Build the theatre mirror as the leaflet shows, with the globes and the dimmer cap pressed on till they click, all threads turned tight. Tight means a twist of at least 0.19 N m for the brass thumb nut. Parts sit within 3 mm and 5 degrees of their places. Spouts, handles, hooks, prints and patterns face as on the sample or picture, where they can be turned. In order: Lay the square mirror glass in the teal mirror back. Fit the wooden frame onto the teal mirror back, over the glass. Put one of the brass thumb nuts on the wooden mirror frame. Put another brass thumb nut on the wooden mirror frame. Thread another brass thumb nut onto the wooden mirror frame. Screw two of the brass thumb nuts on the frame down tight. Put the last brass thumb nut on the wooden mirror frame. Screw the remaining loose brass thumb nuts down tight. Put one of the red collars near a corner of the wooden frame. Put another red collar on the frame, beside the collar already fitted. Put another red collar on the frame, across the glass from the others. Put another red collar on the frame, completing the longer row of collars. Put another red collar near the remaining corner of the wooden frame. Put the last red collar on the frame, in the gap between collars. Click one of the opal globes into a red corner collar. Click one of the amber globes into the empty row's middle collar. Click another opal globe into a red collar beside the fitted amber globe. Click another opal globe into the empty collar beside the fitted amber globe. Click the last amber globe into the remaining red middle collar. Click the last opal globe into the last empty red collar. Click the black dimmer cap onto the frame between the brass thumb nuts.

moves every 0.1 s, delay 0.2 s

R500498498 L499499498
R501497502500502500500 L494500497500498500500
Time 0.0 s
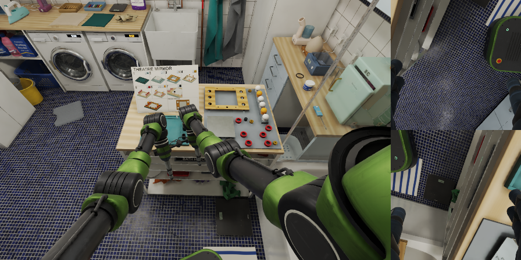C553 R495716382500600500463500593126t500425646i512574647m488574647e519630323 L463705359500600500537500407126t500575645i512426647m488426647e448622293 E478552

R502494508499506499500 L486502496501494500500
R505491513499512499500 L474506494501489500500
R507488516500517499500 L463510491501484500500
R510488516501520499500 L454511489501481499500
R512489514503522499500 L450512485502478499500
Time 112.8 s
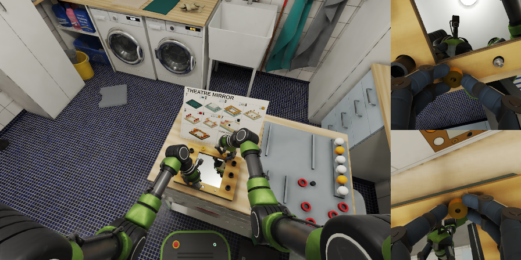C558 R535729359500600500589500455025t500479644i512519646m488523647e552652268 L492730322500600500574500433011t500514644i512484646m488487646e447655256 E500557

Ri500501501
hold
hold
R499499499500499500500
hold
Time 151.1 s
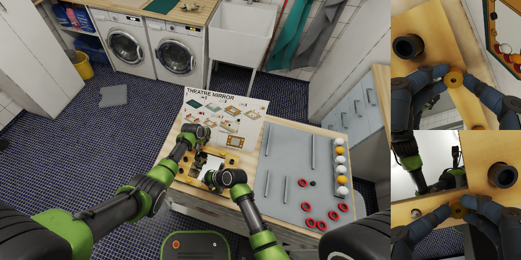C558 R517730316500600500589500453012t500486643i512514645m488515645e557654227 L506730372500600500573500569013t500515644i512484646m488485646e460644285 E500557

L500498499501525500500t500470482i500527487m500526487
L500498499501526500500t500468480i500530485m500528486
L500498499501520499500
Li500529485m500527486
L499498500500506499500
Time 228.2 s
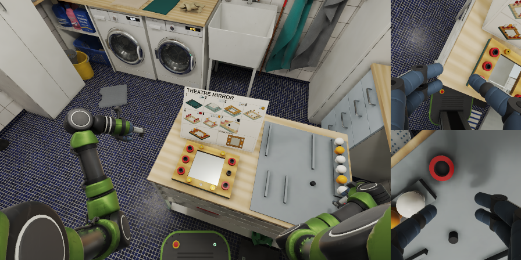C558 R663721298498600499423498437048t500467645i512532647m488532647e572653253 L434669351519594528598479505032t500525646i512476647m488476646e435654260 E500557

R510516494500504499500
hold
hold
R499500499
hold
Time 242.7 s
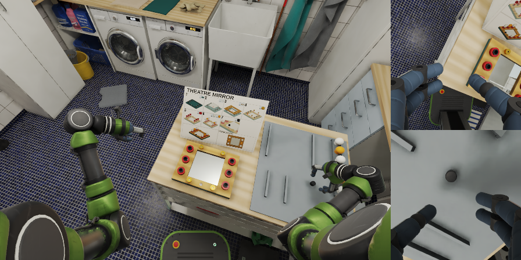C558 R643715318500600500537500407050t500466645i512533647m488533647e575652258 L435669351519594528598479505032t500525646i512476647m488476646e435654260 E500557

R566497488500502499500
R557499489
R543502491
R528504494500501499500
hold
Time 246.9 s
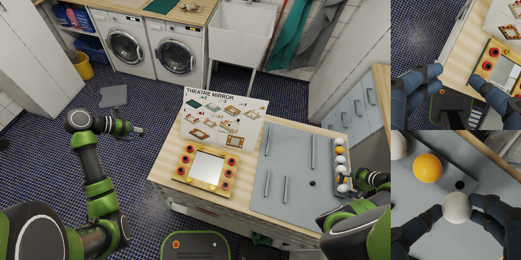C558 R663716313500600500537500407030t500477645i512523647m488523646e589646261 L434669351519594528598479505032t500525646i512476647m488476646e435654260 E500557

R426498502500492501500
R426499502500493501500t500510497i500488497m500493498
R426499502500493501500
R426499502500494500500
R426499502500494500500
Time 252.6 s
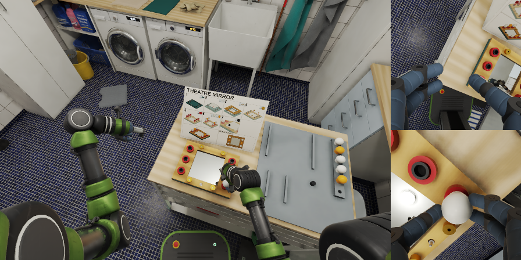C558 R534721319500600500546500411030t500476645i512524646m488523646e557652219 L435669352519594528598479505032t500525646i512476647m488476646e436654261 E500557

R501517496t500515495i500486497m500490497
R502518496t500517494i500484496m500488497
Rt500520493i500482496m500486497
Rt500523491i500479494m500483496
R502517496t500525490i500477493m500481495
Rt500526490m500480495
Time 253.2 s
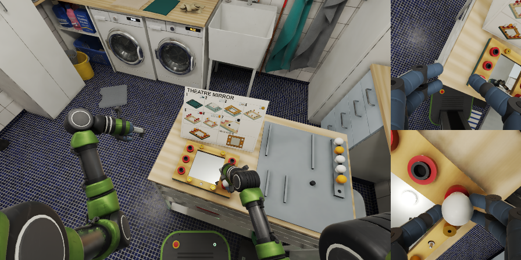C558 R534722320500600501546501411029t500478643i512524645m488523645e557652221 L435669352519594529598479505032t500525646i512476647m488476646e436654262 E500557

Rt500526489m500480494
Ri500476493
R502516496
R502511496
R502506497
R501502498
R501500498
R501497498
R501495498
hold
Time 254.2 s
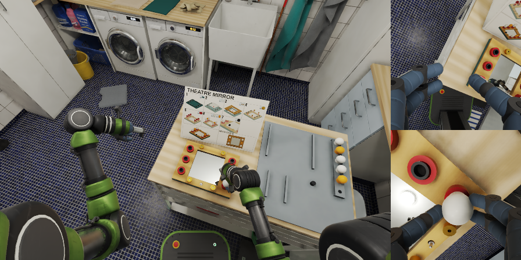C558 R534721319500600500546500411029t500478643i512524646m488523645e557652220 L435669352519594528598479505032t500525646i512476647m488476646e436654261 E500557

R501495499t500525490i500478493m500482495
Rt500524491i500480493m500484495
Rt500522492i500482494m500485495
Rt500520493i500483495m500487496
Rt500518493i500485495m500489496
Rt500513496i500489497m500492498
Rt500505499i500496499m500497499
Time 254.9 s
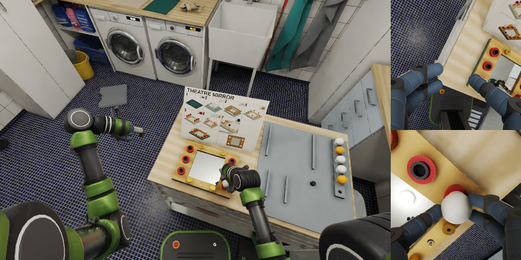C558 R534721319500600499546499411029t500476644i512523647m488522646e557652219 L435669351519594528598479505032t500525646i512476647m488476646e436654260 E500557

Rt500499500i500501500m500501500
Rt500498500i500502500m500502500
Rt500497500i500503500m500503500
Rt500496500i500504500m500504500
Rt500493500i500508500m500508500
hold
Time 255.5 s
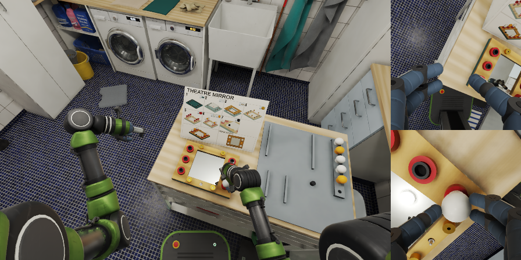C558 R534720319500600500546500411036t500473645i512526647m488526646e557652219 L435669352519594528598479505032t500525646i512476647m488476646e436654261 E500557

Rt500495500
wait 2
Rt500499501
R500498499
R501489499m500501500
R503478499
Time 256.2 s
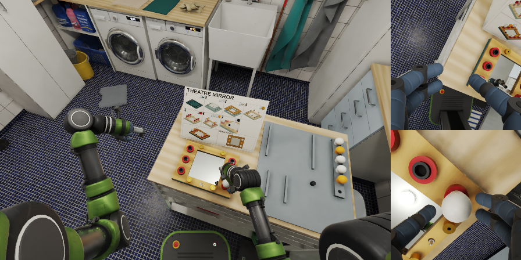C558 R534720319500600500546500411050t500466645i512533647m488532646e557652219 L435669352519594528598479505032t500525646i512476647m488476646e436654261 E500557

R514467500
R528461500500501500500
R545464501
R558470502500502500500
R566477502
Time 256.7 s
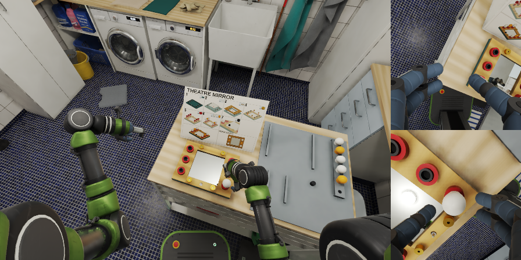C558 R540708320500600500546500411050t500466646i512533647m488533646e554652217 L435669352519594528598479505032t500525646i512476647m488476646e436654261 E500557

R569480503500502500500
R570481502
R570481502500502499500
R570481502500502499500
R570482502500502499500
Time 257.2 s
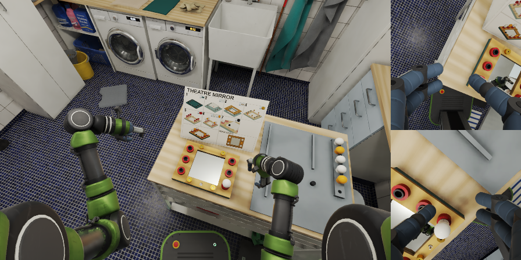C558 R567700321499600500543500410050t500466646i512533647m488533646e545653224 L435669352519594528598479505032t500525646i512476647m488476646e436654261 E500557

R570482502
R570482502500502499500
R570482502
R570481503500502500500
R570481502500502500500
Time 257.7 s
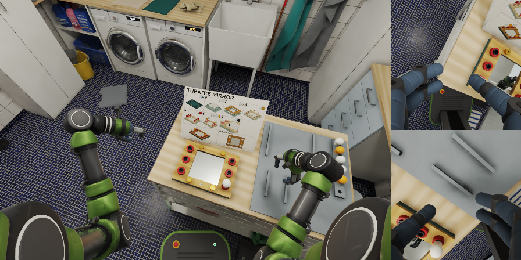C558 R594693322500600501541501409050t500466646i512533647m488533646e549655240 L435669351519594528598479505032t500525646i512476647m488476646e435654260 E500557

R570481502
R570481502500502499500
R570481502500502499500
R570481502499502499500
R569481502499502499500
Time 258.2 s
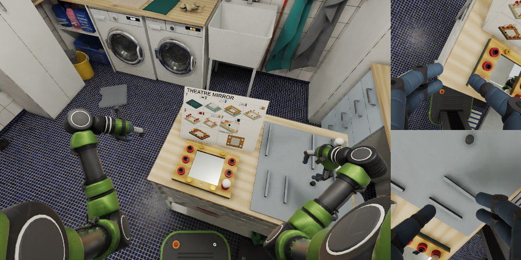C558 R622686324500600501539501408050t500466646i512533647m488533646e565654254 L435669351519594528598479505032t500525646i512476647m488476646e435654260 E500557

R569481502500502499500
R569481502500502500500
R569480502500502500500
R568480502
R566481502500502499500
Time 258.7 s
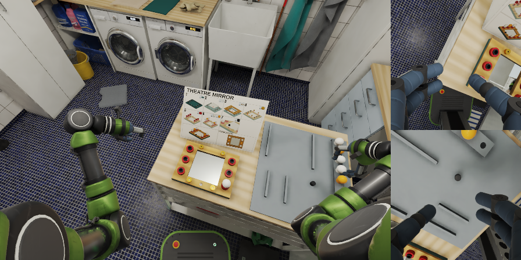C558 R650679325499600500536500407050t500466646i512533647m488533646e586647265 L434669351519594528598479505032t500525646i512476647m488476646e435654260 E500557

R562482502
R552485501
R538488501500501499500
R523492500
hold
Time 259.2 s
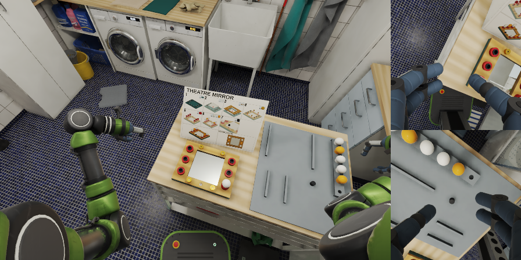C558 R673673326499600500535500406050t500466646i512533647m488533646e604635271 L434669351519594528598479505032t500525646i512476647m488476646e435654260 E500557

hold
hold
hold
hold
hold
hold
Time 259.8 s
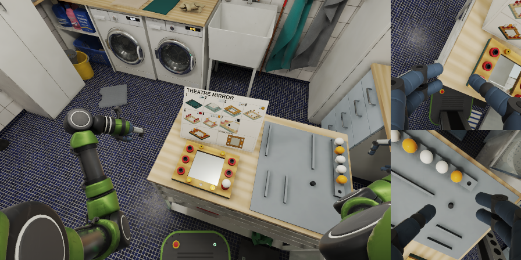C558 R676672326500600500534500406050t500466646i512533647m488533646e606633271 L434669351519594528598479505032t500525646i512476647m488476646e435654260 E500557

R497498498
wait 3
R499499499
hold
hold
R499499499
R499502499e500503500 L499503498e500503500
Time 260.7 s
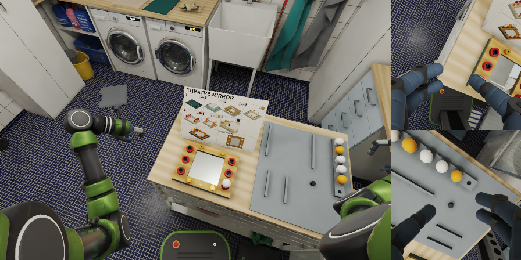C558 R676672326500600500534500406050t500466646i512533647m488533646e606633271 L434669351519594528598479505032t500525646i512476647m488476646e435654260 E500557

R499507499e500509500 L499508498e500509500
R499515499e500516500 L499516499e500516500
R499522499e500522500 L499523499e500522500
R499529499e499526500 L499530499e500526499
R499532499e499528500 L499533499e501528499
R499531499e499529500 L499531499e500528499
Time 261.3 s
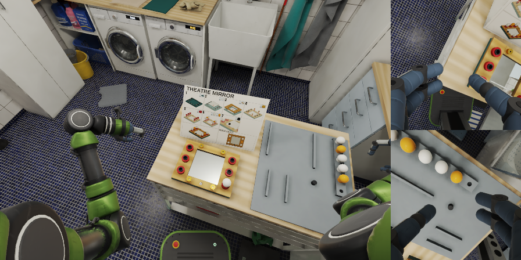C558 R676672326500600500534500406050t500466646i512533647m488533646e606634271 L434669351519594528598479505032t500525646i512476647m488476646e435655260 E500557

R499528499e500529500 L499529499e500528500
R498527499e500529500 L498528499e500528501
R498527499e500529500 L498528499e500529500
R498528499e500529500 L499528499e500529501
R499528499e500529500 L499528499e500529501
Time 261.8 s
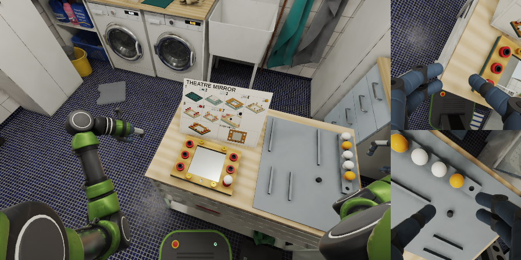C558 R676673326500600500534500406050t500466646i512533647m488533646e606635271 L434671351519594528598479505032t500525646i512476647m488476646e435655259 E500557

R499528499e500529500 L499528499e500529501
R499527499e500529500 L499528499e500529501
R499527499e500529500 L499528499e500529500
R499527499e500529500 L499528499e500529500
R499527499e500529500 L499528499e500529500
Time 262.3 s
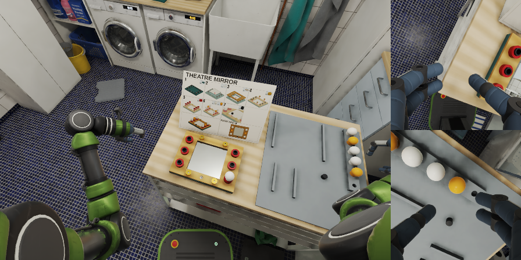C558 R675673326500600500534500406050t500466646i512533647m488533646e606635271 L434671351519594528598479505032t500525646i512476647m488476646e435655260 E500557

R499527499e500529500 L499528499e500529500
R499526499e501528500 L499527499e500529501
R499522499e501528500 L499523499e499528502
R499516499e501522500 L499517499e499522503
hold
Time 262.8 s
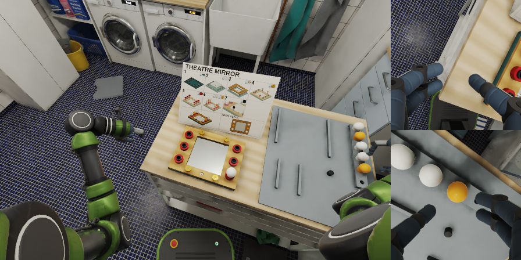C558 R675673326500600500534500406050t500466646i512533647m488533646e606635271 L434670351519594528598479505032t500525646i512476647m488476646e435655260 E500557

hold
hold
hold
R499506498
R498513498
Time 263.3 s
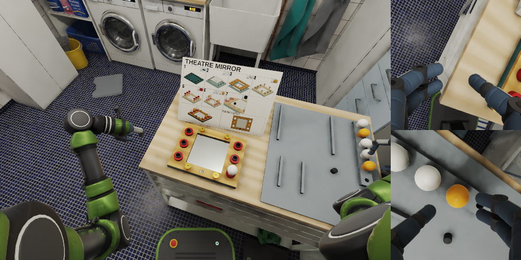C558 R675672326500600500534500406050t500466646i512533647m488533646e606633271 L434669351519594528598479505032t500525646i512476647m488476646e435654260 E500557

R498521498
R498525498
R498523498
R499519498
hold
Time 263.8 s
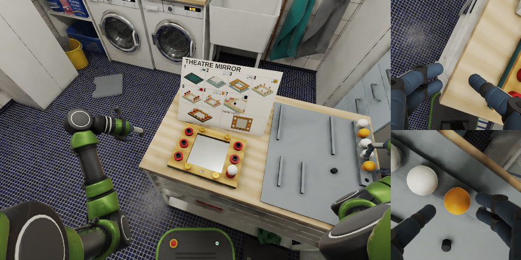C558 R675679326500600500534500406050t500466646i512533647m488533646e605634271 L434669351519594528598479505032t500525646i512476647m488476646e435654260 E500557

R499506499
hold
hold
hold
hold
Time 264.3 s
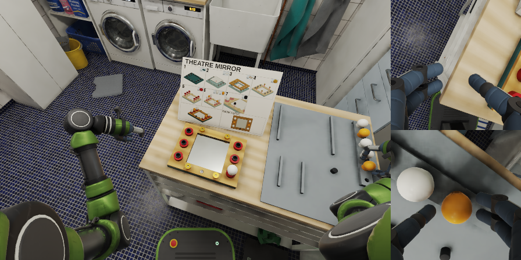C558 R675683326500600500534500406050t500466646i512533647m488533646e604635270 L434669351519594528598479505032t500525646i512476647m488476646e435654260 E500557

Rt500509500i500494500m500492501
Rt500511500m500490501
Rt500506500m500494500
Rt500504500i500494500m500495500
Rt500504499i500497499m500496499
Rt500510497i500493498m500492498
Rt500512496i500493497m500491497
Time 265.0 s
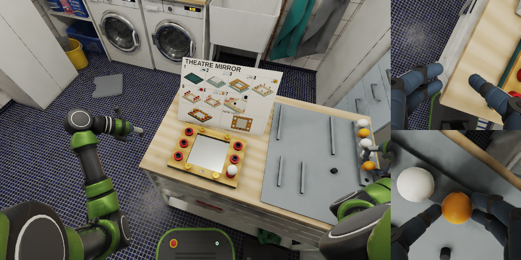C558 R675683326500600500534500406035t500474646i512526647m488525647e604635270 L434669351519594528598479505032t500525646i512476647m488476646e435654260 E500557

Rt500512496i500491498m500490497
R499492499i500492498
R499482499
R493468500i500491498m500490497
R482458501501499500500
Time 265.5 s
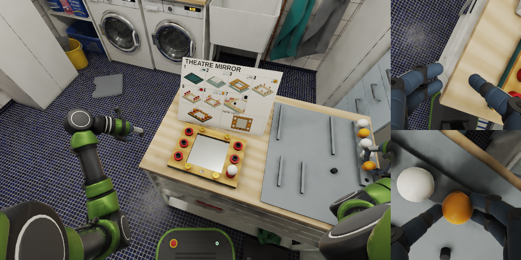C558 R675682326500600500534500406031t500477645i512525646m488524647e604635270 L434669351519594528598479505032t500525646i512476647m488476646e435654260 E500557

R466459504500497500500t500511497m500489497
R448471506500495500500t500512496
R436484508500494500500t500514496i500489497m500488497
R429493509500493501500
R427497509500493501500
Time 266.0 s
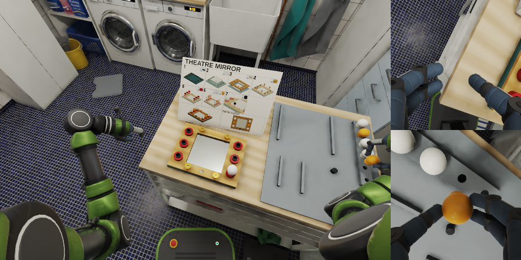C558 R664669327501600500537500407031t500477645i512525646m488524646e597640270 L434669351519594528598479505032t500525646i512476647m488476646e435654260 E500557

R426498509500493501500t500513496
R426499509500493501500
R426499509500493500500t500512497i500491498m500489497
R426499509500492500500t500511497
R426499509500492501500
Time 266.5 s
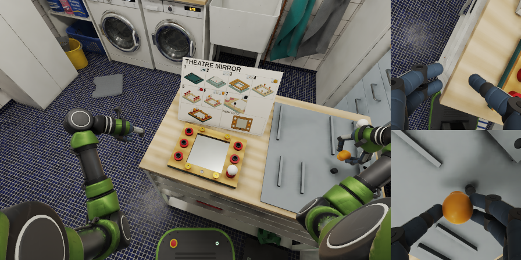C558 R636668331500600500546500411031t500477645i512525646m488524647e580648267 L435669351519594528598479505032t500525646i512476647m488476646e435654260 E500557

R427499509500493501500m500490497
R427500509500493501500t500510497i500492498
R427500509500493501500
R427500509500493501500t500509497m500491497
R426499509500493501500i500493498
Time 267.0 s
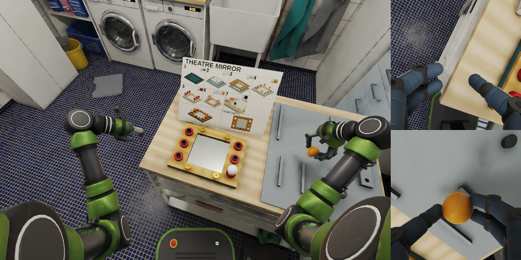C558 R607668335501600500555500416031t500477645i512525646m488524647e566653262 L435669351519594528598479505032t500525646i512476647m488476646e435654260 E500557

R427499509500493500500
R427499510501493500500t500510497i500492498m500490498
R427499509501493501500t500511497i500491498
R427500509500493501500t500512496m500489497
R427500509500492501500
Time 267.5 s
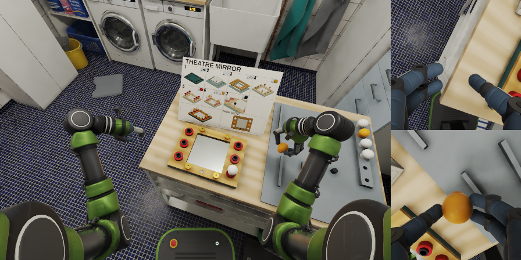C558 R578668340501600500563499422031t500477645i512525646m488524647e558654257 L435669351519594528598479505032t500525646i512476647m488476646e435654260 E500557

R427499510500492501500t500511497i500492498m500490497
R427499509500493501500
R427499509501493501500
R427500509501493501500
R427499509501493501500t500510497 L500499499
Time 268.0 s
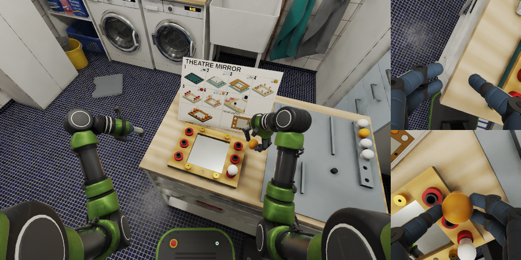C558 R549668344501600499570499429031t500477645i512525646m488524647e553655257 L435669351519594528598479505032t500525646i512476647m488476646e436654260 E500557

R427499510500493501500i500493498m500491497
R427499509500493501500t500509497
R427500509500493500500
R427499509500493500500t500510497i500492498
R427499509501493501500t500511497m500490497
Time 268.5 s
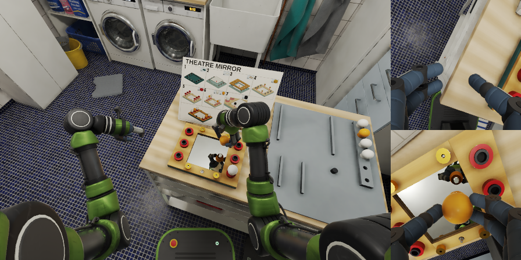C558 R520668348500600500577500436031t500477645i512525646m488524647e548653263 L435669351519594528598479505032t500525646i512476647m488476646e436654260 E500557

R429500509501493501500t500512497i500491498m500489497
R432503509501493501500
R442508507500494501500
R459514504500496501500
R476514502t500510497i500492498m500490497
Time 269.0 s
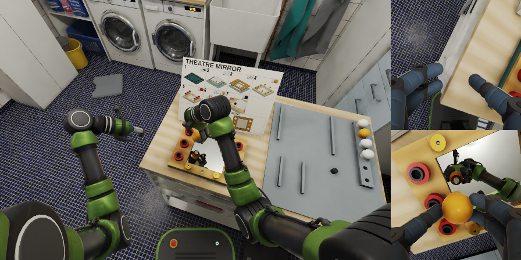C558 R492668352501600500583500444031t500477645i512525646m488524646e538650272 L435669351519594528598479505032t500525646i512476647m488476646e436654260 E500557

R490510500i500493498m500491497
Rt500509497
hold
Rm500491498
hold
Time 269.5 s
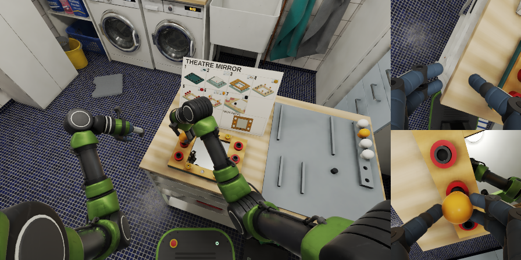C558 R484673353500600500584500446031t500477645i512525646m488524646e537649273 L435669351519594528598479505032t500525646i512476647m488476646e436654260 E500557

Rt500511497i500492498m500490498
Rm500490497
hold
R502500500t500510497
hold
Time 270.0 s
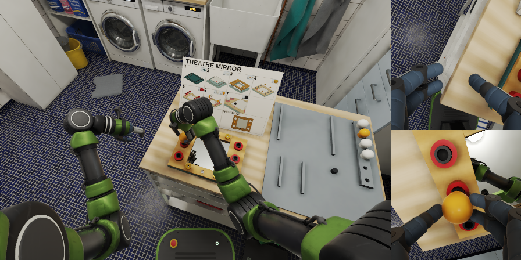C558 R484673353500600500584500446031t500477645i512525646m488524647e537649273 L435669351519594528598479505032t500525646i512476647m488476646e436654260 E500557

hold
R502499499
hold
hold
hold
R501501499
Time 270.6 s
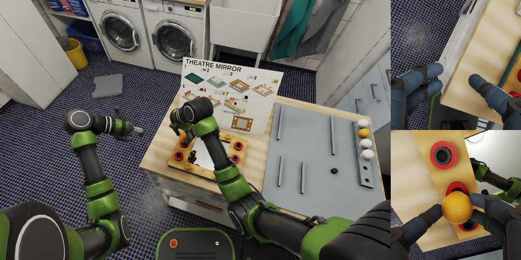C558 R484673353500600500584500446031t500477645i512525646m488524647e537650273 L435669351519594528598479505032t500525646i512476647m488476646e436654260 E500557

R501502499
R501503499
R500502499
hold
R500501498
R501500498
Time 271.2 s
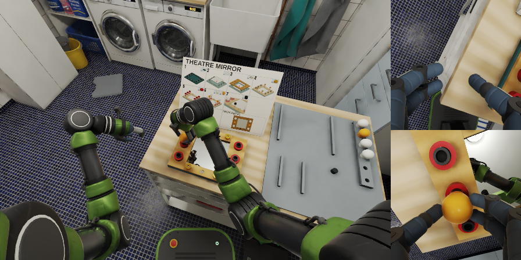C558 R484674353500600500584500446031t500477645i512525646m488524647e537650273 L435669351519594528598479505032t500525646i512476647m488476646e436654260 E500557

R502500498
hold
R502500500
R501502500
R500504499
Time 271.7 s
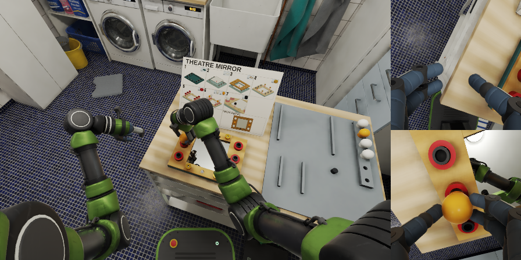C558 R484674353500600500584500446031t500477645i512525646m488524647e537650272 L435669351519594528598479505032t500525646i512476647m488476646e436654260 E500557

hold
hold
hold
hold
R501503499
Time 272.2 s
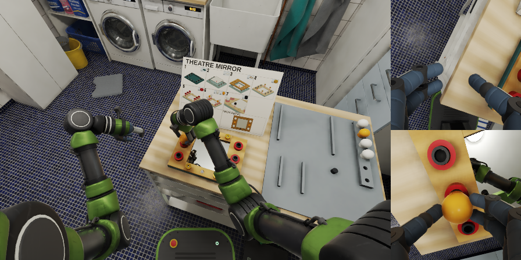C558 R484675353500600500584500446031t500477645i512525646m488524647e537650272 L435669351519594528598479505032t500525646i512476647m488476646e436654260 E500557

R501508499
R501512498
R502513498
R502513498
R502515498
R502516498t500515495i500490497m500489497
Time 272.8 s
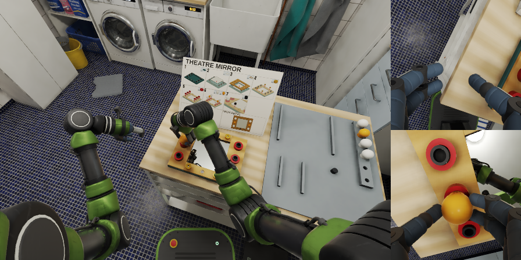C558 R484678353499600501584501446031t500476645i512524646m488523646e538650272 L435669351519594529598479505032t500525646i512476647m488476646e436654261 E500557

R503516497499499499500t500518494i500488497m500487497
R503516497t500520493i500486496m500484496
Rt500523492i500483496m500481495
Rt500525490i500481495m500480494
Rt500525490m500479494
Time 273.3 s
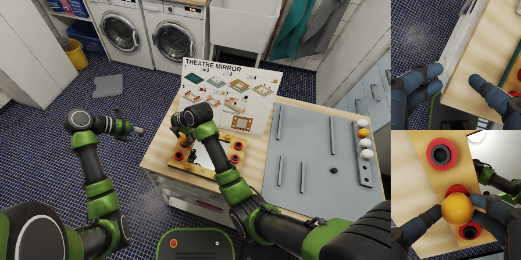C558 R484678354499600502584502446030t500477644i512525645m488524645e538650272 L435669352519594529598479505032t500525646i512476647m488476646e436654261 E500557

hold
Rt500525490
R503514497t500526490
R503509498
R503504498
R503501498
R503500499
R502497499
R502495499t500524491m500480494
Rt500523491i500483495m500481494
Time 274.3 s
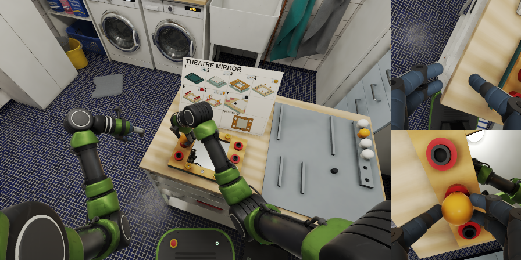C558 R484678353500600500584500446030t500477644i512524646m488523646e538650272 L435669351519594528598479505032t500525646i512476647m488476646e436654260 E500557

Rt500522491i500484495m500483494
Rt500520493i500486496m500484495
Rt500519493i500487496m500486495
Rt500518494i500488497m500486496
Ri500489497m500487496
Rt500513496i500492498m500490497
Rt500505499i500497499m500497499
Rt500499500i500501500m500501500
Rt500498500i500502500m500502500
